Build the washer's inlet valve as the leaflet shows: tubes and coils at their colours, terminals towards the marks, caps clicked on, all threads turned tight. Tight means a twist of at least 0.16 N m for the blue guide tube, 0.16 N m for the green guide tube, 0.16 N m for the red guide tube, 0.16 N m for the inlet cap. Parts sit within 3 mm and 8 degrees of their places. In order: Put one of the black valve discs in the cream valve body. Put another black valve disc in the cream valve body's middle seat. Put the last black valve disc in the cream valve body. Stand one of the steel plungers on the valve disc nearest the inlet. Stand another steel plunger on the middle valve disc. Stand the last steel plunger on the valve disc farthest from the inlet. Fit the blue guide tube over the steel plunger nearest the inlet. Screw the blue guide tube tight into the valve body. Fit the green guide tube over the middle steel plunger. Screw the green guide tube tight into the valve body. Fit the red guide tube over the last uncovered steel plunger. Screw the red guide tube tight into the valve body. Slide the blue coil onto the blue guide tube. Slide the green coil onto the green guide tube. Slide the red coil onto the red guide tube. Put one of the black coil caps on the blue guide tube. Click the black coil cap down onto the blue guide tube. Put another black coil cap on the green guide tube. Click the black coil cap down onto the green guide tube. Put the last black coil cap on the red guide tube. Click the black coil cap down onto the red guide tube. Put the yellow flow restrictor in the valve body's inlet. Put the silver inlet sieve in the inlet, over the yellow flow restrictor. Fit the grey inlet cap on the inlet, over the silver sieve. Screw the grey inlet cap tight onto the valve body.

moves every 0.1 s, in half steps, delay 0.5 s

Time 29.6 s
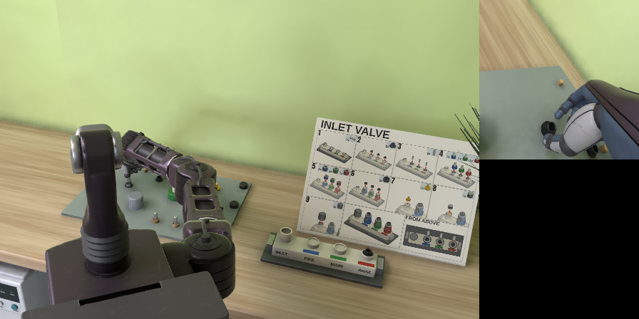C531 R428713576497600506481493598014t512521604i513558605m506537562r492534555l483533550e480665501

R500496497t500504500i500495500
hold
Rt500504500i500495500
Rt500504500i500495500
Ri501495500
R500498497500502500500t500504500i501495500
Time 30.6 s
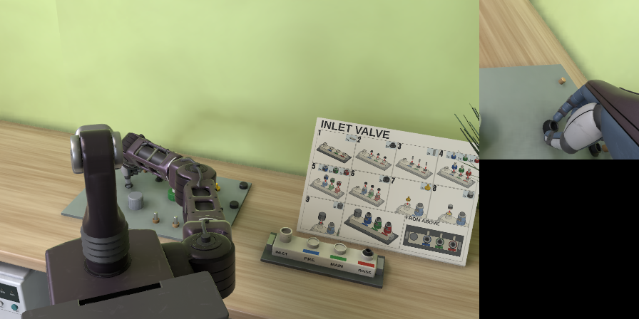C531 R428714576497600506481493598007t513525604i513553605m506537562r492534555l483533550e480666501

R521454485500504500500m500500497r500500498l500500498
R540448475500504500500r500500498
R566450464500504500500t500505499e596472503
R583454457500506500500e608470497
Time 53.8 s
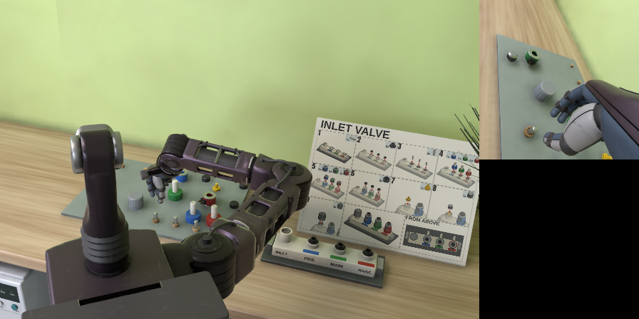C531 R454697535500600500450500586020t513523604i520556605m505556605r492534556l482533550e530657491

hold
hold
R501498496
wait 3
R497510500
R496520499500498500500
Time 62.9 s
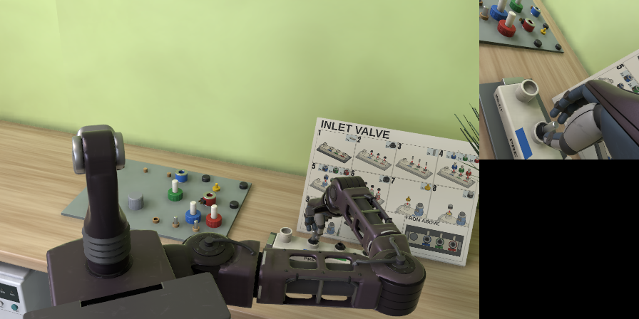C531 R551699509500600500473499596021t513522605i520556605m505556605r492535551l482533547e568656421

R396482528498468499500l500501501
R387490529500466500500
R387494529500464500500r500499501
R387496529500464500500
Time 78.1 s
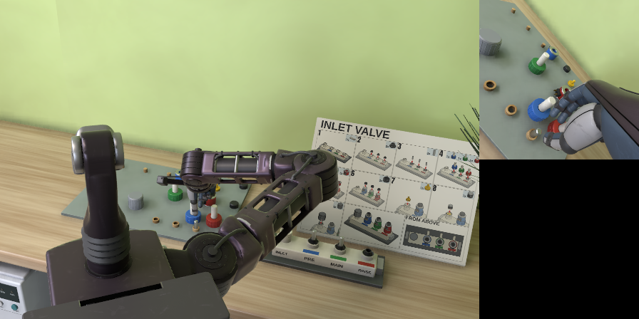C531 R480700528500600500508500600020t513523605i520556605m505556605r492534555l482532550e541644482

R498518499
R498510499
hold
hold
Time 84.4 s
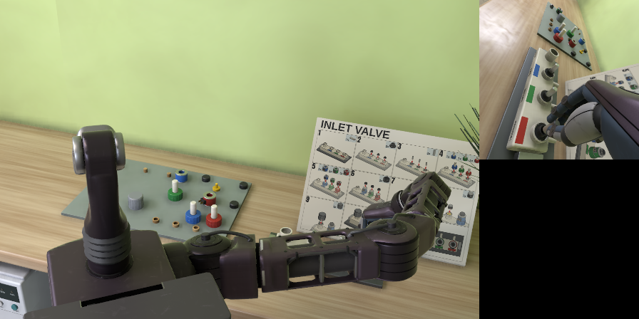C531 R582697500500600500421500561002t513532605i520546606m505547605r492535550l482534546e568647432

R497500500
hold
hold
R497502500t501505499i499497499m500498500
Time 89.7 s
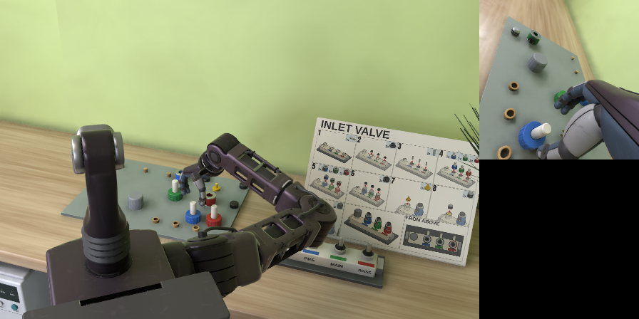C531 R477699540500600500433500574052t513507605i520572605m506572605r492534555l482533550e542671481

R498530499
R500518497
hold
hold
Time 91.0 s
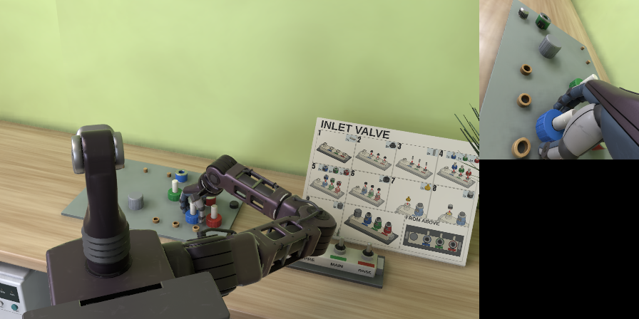C531 R477713540500600500434500575045t513511605i520568605m506568605r492534555l482533550e543676479

R498492499t500504499i500498499m500498499
R498484499t501513498i499495499m500495498r500500498l500501498
R497472498t501521495i499492498m499494497l501500498
R498462496t501516497i499493499m500494498r500500497
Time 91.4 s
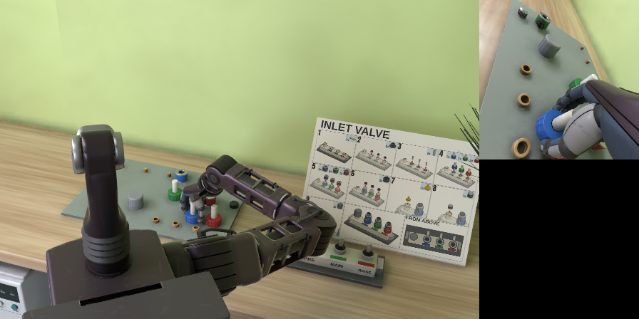C531 R477713540500600500434500575036t513514605i520563605m506563605r492534555l482533550e543676479

R500450497i499491499m500493498l501500498
R498444499m500492498r500500498
R498446499t501515497i499491498r500500498l500500498
R497458498t501516497r500500498l500500498
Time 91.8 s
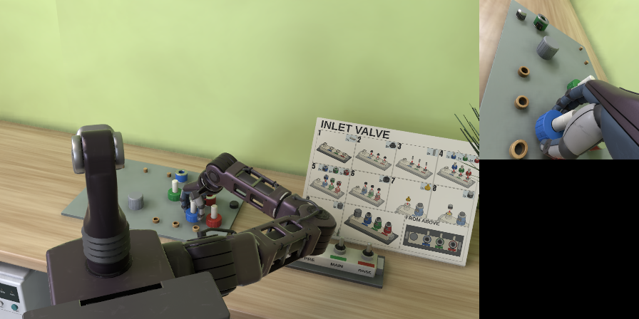C531 R477711540500600500434500575034t513515604i520562605m506561605r492534554l482533549e542675479

R498470499i499491498m500492498r500500498
R498482499t501517497r500500498l500500498
R498492499i499491498r500500498
Rt501518496l500501498
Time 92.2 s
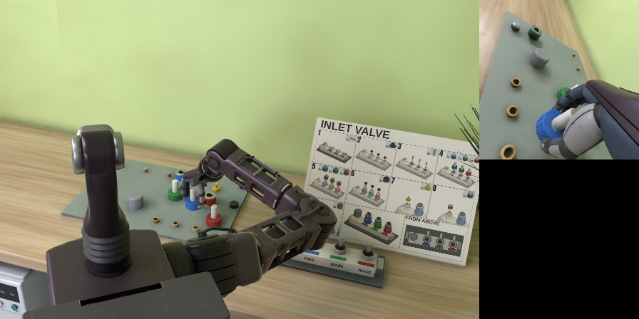C531 R477701540500600500434500575033t513516604i520562606m505561605r492534552l483533547e542672480

Ri499490498m500491498r499501498
Rt501519495
R500496497m500491497l500501499
R501484496500502500500t502520495r500501499e506484499
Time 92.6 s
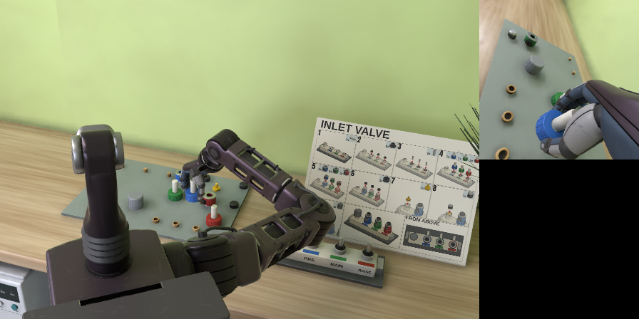C531 R477696540500600500434500575033t513516604i520561605m505561605r492534550l482533545e542671481

R507470493500506500500i499489498m500490497e514470495
R529464484500512500500r500501500
R553464474500516500500t502521495m500490497r500501500
R577468465500522500500
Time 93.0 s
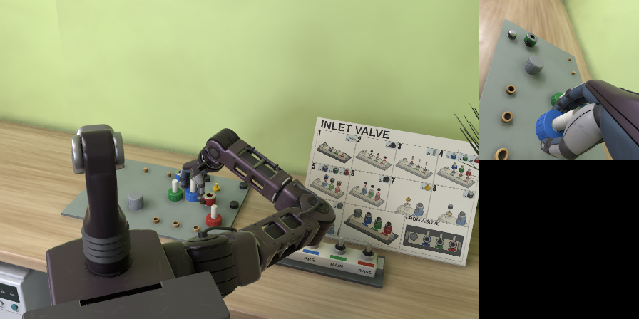C531 R477696540500600500434500575033t512516604i520561605m505561605r491535548l482534543e541671481

R594474459500526500500
R602480455500528500500
R605484455500528500500
R603488454498528499500
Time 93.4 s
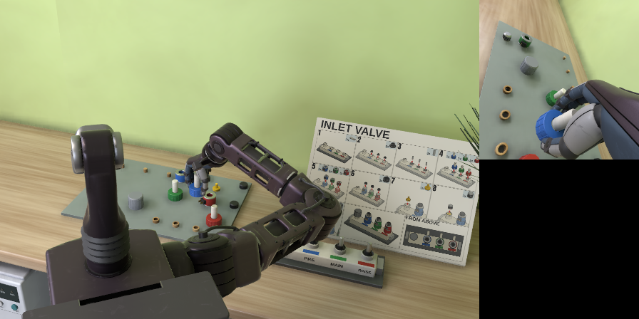C531 R481690538500600500439500579033t513516604i520561605m505561605r492535547l482535543e544666480

R603492454498530499500
R602494455500530500500
R605496455500528500500
R603500456498528499500
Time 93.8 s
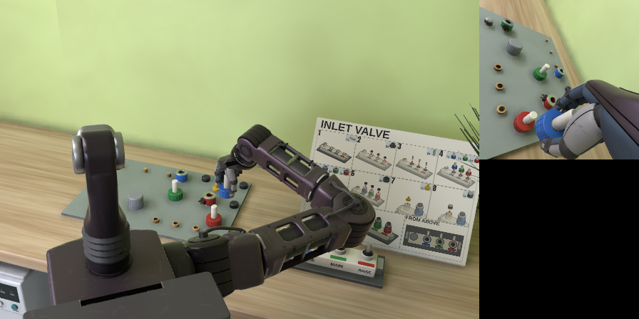C531 R501686530500600500455499589033t513516604i521561605m505561605r492536547l482535543e557658465

R602504458498528499500
R590510461498526499500
R576516466500522500500
R552522476500516500500
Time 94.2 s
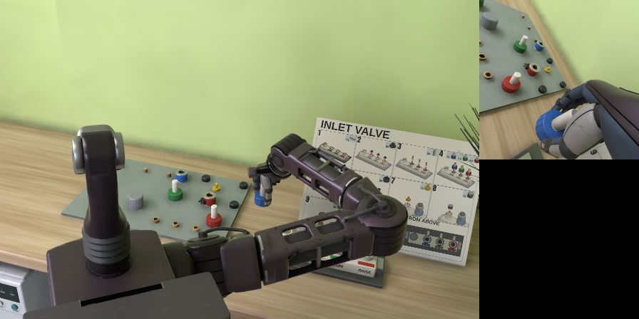C531 R522684520499600500475499597032t513516604i521561605m505561605r492536547l482535543e565644444

R532526486500510497500
R512526497500506497500
R502520501
R497514500
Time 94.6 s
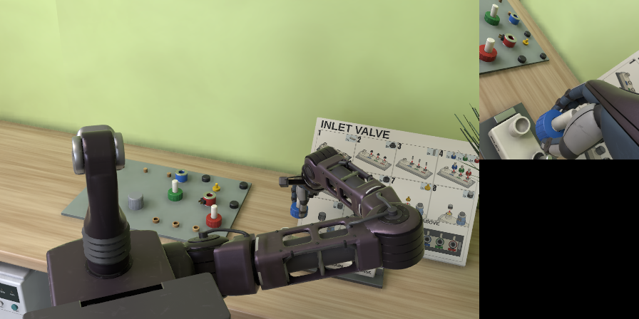C531 R543686511499600500493500600032t513516604i521561605m505561605r492536547l482535543e566635426

R496510499
hold
hold
hold
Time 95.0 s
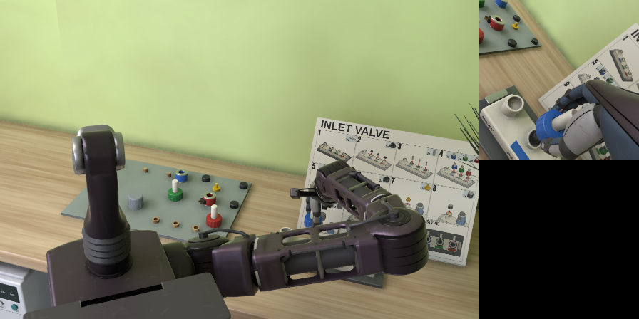C531 R549691509500600500500500600032t513516604i521561605m505561605r492536547l482535543e565634421

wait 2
R496500502
hold
Rt503521495i498488497
hold
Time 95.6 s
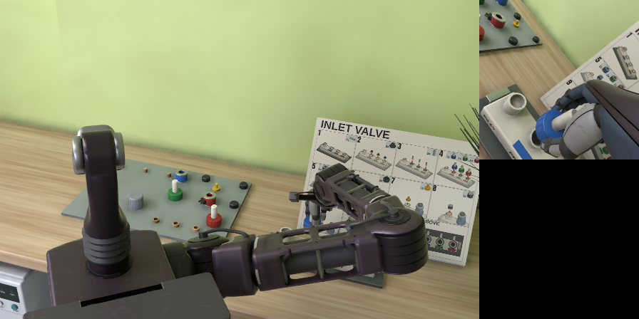C531 R549693509500600500500500600032t513516604i521561605m505561605r492536547l482535543e565635422

hold
R503502502
R509506501502500501500
R509508501
R507506500503500500500
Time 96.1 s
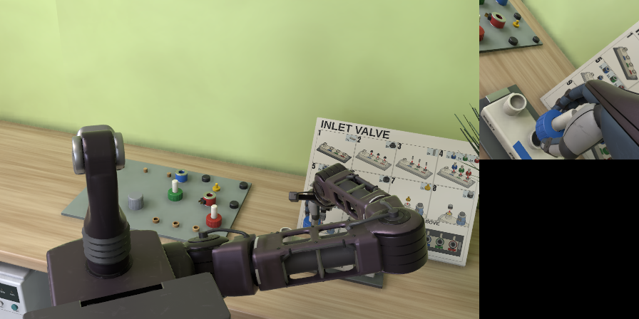C531 R549693509500600500500500600032t513516604i520561605m505561605r492536547l482535543e566635422

R503506500
R498510499
R496514499
R497518500
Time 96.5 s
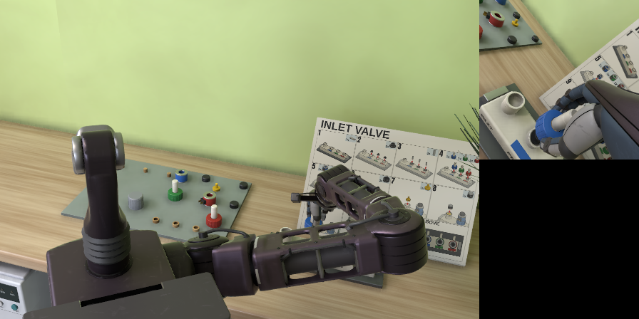C531 R550694509500600501500499600032t514516604i520561605m505561605r492536547l482535543e566635422

R497522500
R497526500
R497524498
R495516496
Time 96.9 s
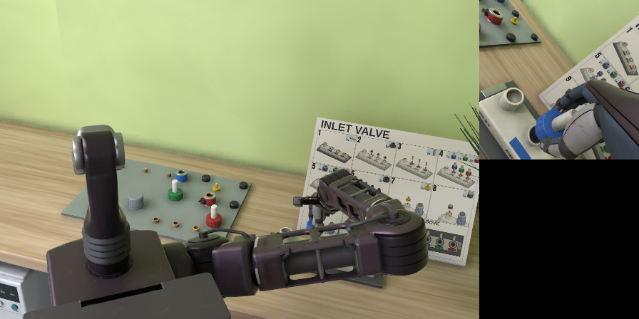C531 R551695509500600502500498600032t514516604i520561605m505561605r492536547l482535543e566635422

R497510498
R499506502
R500506503
R500506503
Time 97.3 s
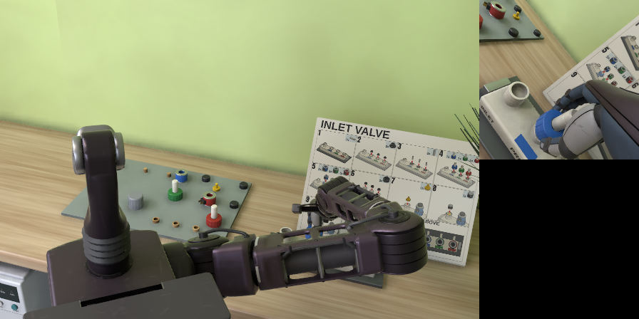C531 R551700509500600502500498600032t514516604i520561605m505561605r492536547l482535543e566636423

R497504500t501521495m500491497
R496504499
hold
hold
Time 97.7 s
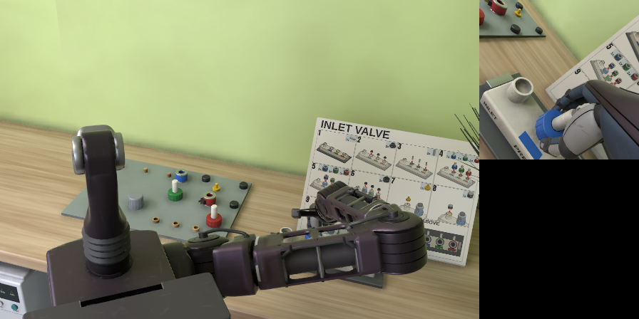C531 R551703509500600502500498600032t514516604i520561605m505561605r492536547l482535543e566637423

R496502499499530502500t501522495m500490497e503514502
R496502499499562502500t501522494i498488497
R497502500499590502500
R497500500502598501500m500489496
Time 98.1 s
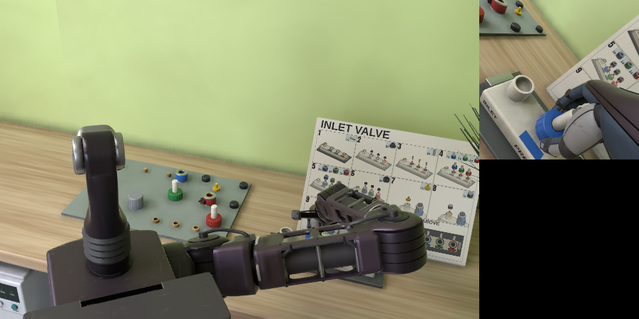C531 R551704509500600502500498600032t513516604i520561605m505561605r492536547l482535543e566637424

R497500500502584501500
R497500500500564500500
R497500500498552499500e495500544
R497500500500548500500t505522495e489488549
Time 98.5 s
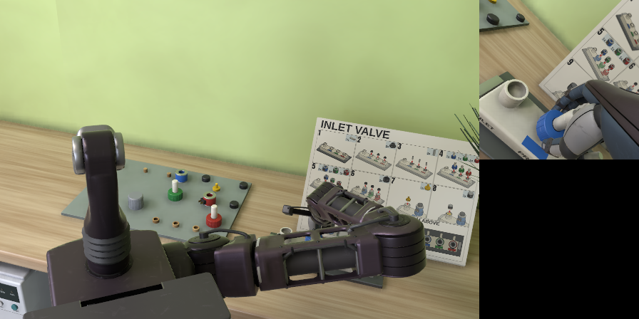C531 R551704509499600501528499596032t511516604i520561605m505561605r492536547l482535543e567639425

R498500499500548500500e485464548
R498500499499546502500e477448552
R497500500499542502500e471444550
R496500502500540500500e469450549
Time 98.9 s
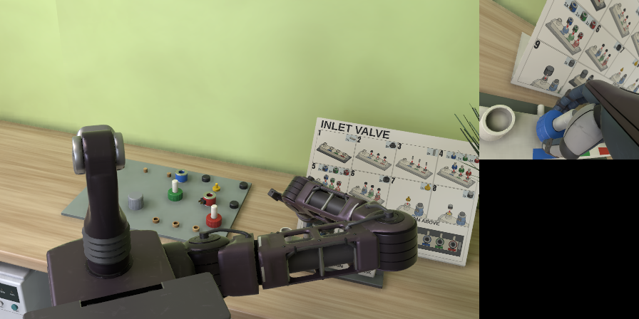C531 R551704509499600502574499567032t511516604i520561605m506561605r492536547l482535543e567644433

R494500501500540500500e468456548
R497500500500546500500e465458549
R497500500499564502500e453456562
R497500500499584502500e440458573
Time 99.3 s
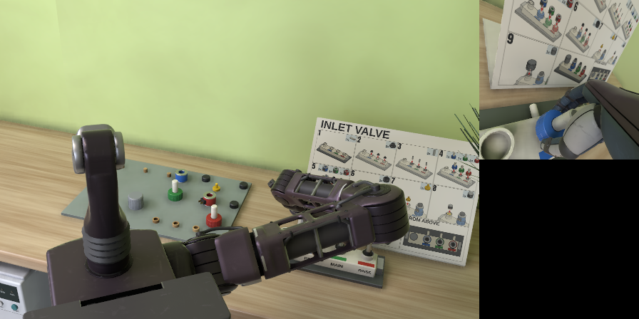C531 R552704509499600502592500539033t513516604i520561605m506561605r492536547l482535543e564637443

R497500500499598502500e428460579
R497500500499602502500e419464577
R496500502499598502500e425476569
R496500502500584503500e438490554
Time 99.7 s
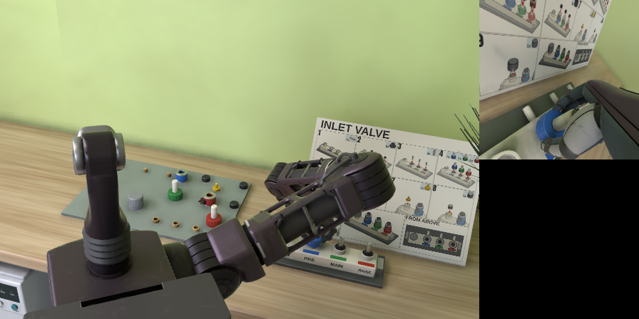C531 R551704509500600502600500507033t512516604i520561605m506561605r492536547l482535543e557627453

R498500503502554501500
hold
R499500502
hold
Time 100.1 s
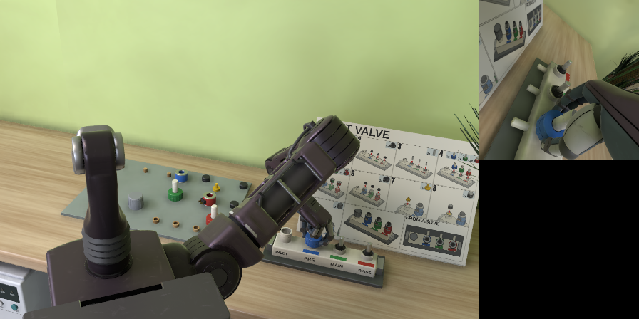C531 R551704509500600501581501442032t513516605i520561605m506561605r492536547l482535543e543618469

Rt502518495i498488497m500490497e499498502
Rt501507499i499495499m500496499
Rt500499500i500501500m500501500e489494505
R499500502500476500500t500497500i500502500m500502500e479484502
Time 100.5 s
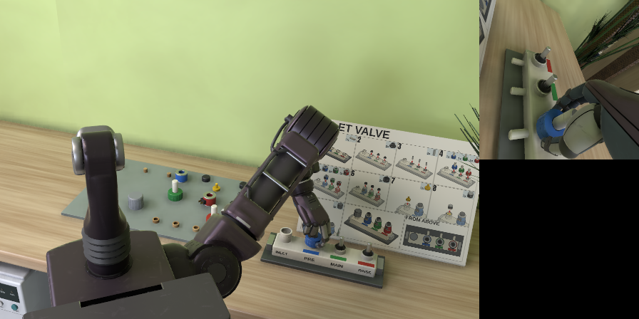C531 R551704509500600502558501419032t513517605i520562605m506562605r492536547l482535543e535617476

R500500500500446500500t500495500i500504500m500504500
R500498500500420500500t500492500i500506500m500506500r500500502l500500502
R502498497501404498500t500494500i500506500m500506500r500499503l500499503e522472459
R501498496500394497500i500502500m500504500r500497504l500498505e546484444
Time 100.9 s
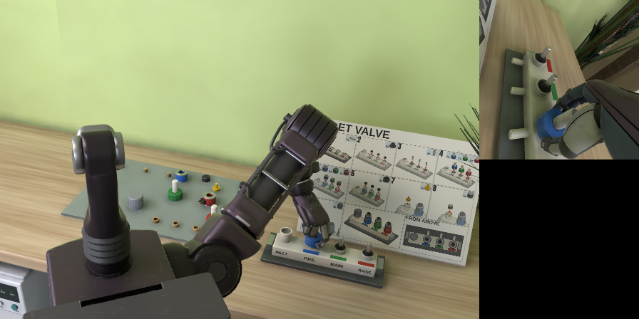C531 R551704509500600502558501419033t513517604i520563605m506563605r492536547l482535543e534617476

R500498497501392498500t500499500i500499500m500499500r500498505l500499503
R498498499501396498500m500498500r500500503l500500503
R497498498501394498500r500500503l500500502
R497498498502396497500
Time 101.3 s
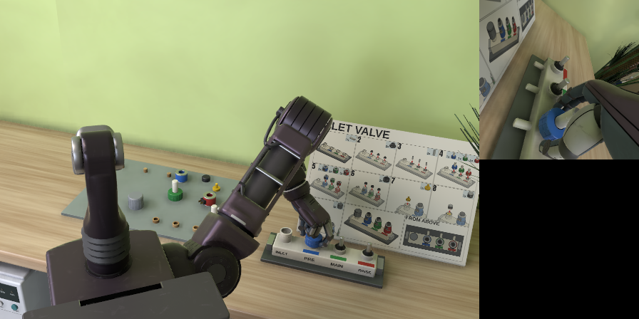C531 R551704510499600502586501449045t513511605i520569605m505569605r492536548l482535543e531612475

R498500499502396497500r500500502e533494437
R498500499500396497500l501500501
R498498499500396497500r500500501
R500498500502396497500
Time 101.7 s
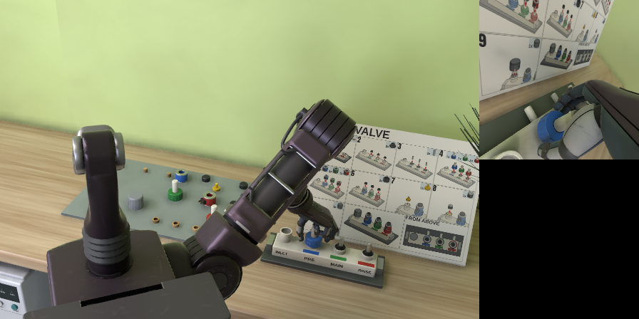C531 R551704509499600502597501522048t513509605i520569605m505570605r492534553l482533548e539608463

R500500500501394498500
R500500500501396498500
R498500499501396498500
R497498500500396497500
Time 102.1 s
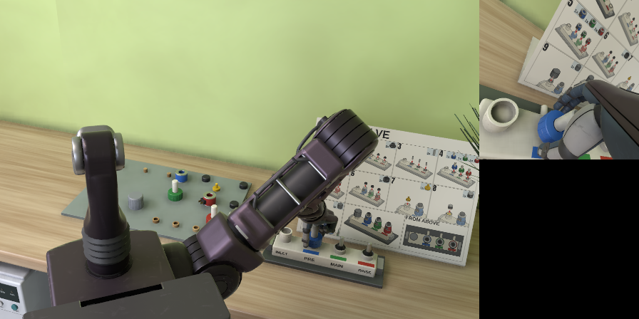C531 R551704509499600501555499583048t513509605i520569605m505569605r492534555l482533549e545607451

R498498499500396497500e525548516
R497500500500396497500
R497500500498396499500
R497500500498396499500
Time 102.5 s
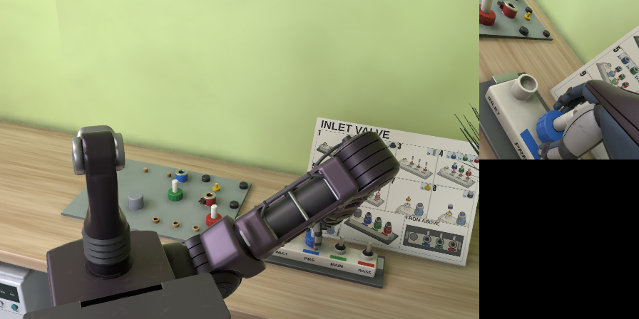C531 R551704509499600502483498598048t513509605i520569605m505569605r492534555l482533550e552611441

R496500499498396499500
R497500498498416499500
R497498498500442500500
R497498498500454500500e493522530
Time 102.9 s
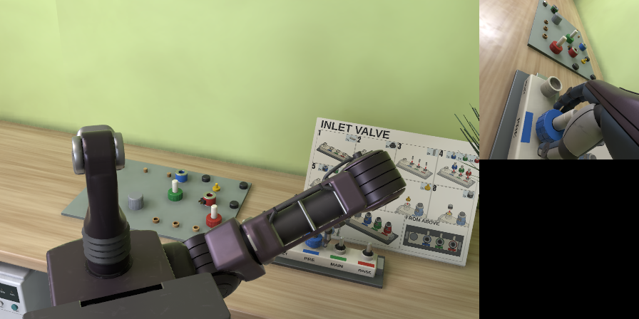C531 R551704509500600502420499560048t513509605i520569605m505569605r492534555l482533550e558621443

R496498499500466500500e483500537
R497500500498480499500
hold
R497500498500500500500
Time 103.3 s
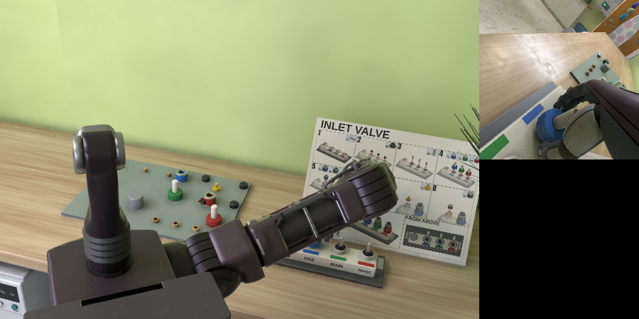C531 R551704509500600502400500498048t513509605i520569605m505569605r492534555l482533550e559632453

hold
hold
hold
Rt500504500i500496500m500496500
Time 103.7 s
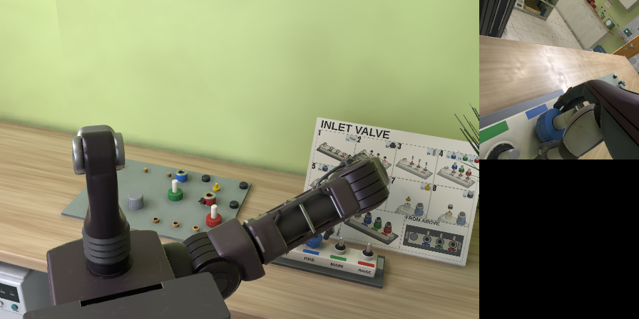C531 R551704509500600501403500477048t513509605i520569605m505569605r492534555l482533550e557634459

R498498499t500505500i500495500m500495500
Ri500495500m500495500
R498498499500502500500t500504500i500495500m500495500
Rt500504500i500495500m500495500
R497498498500506500500t500504500i500498500m500495500
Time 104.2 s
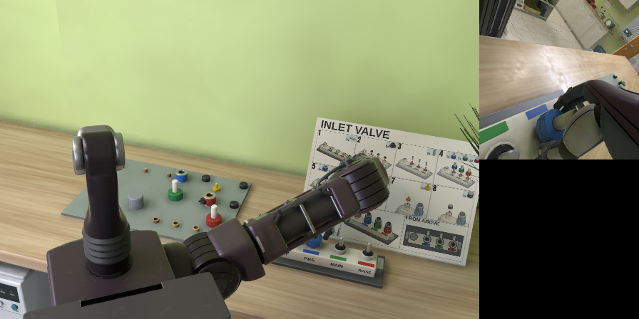C531 R551704509499600502402500478048t513509605i520569605m505569605r492534555l482533550e557634459

R498500499500532500500t500501500m500499500
R498500499500564500500t500509498i499496499m500496498r500500499
R498498499502592501500t502518496i499491498m500492497r500500497l500500498
R498498499500608503500t503523494i498488497m500490496
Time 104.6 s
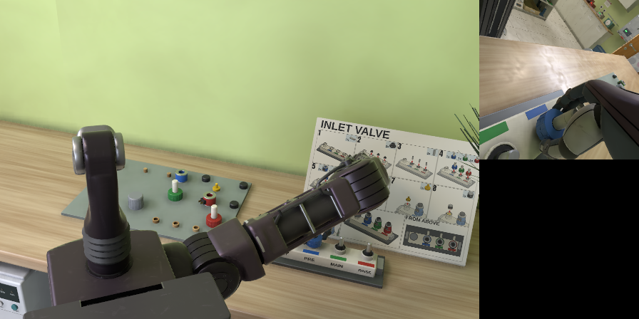C531 R551704509499600502402500479037t513514605i520563605m505564605r492534555l482533550e557634459

R497496498500614503500
R496496499499616502500t504523494i499488497m499490497r500500498l501500498
R496496499500618503500r500500498
R496496499500616503500t505523494r500500498l501500498
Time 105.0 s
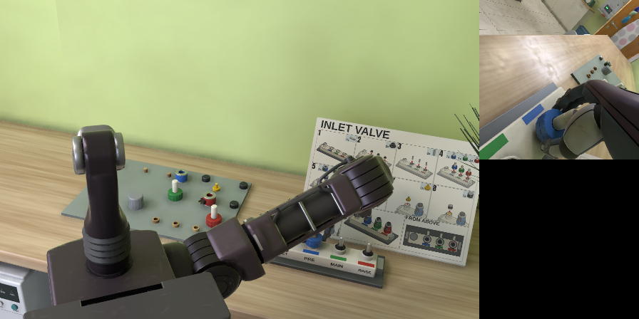C531 R551704509500600502400500509034t512515604i520562605m505562605r492534555l482533550e557630455

R496496499500616503500i498488498r500500498l500500498
R494498501499616502500
R494498501499614502500t506523494r500500498l500500498
R496498502500614503500
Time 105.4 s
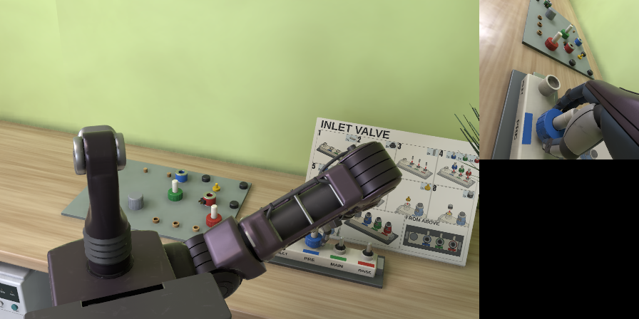C531 R551704509500600501438499579032t511516604i520561605m505561605r492534552l482533547e556618445

R496498502502614501500
R496498502500616500500e489514559
R495498504499616502500r500501499l500501499
R495498504499616502500e488528568
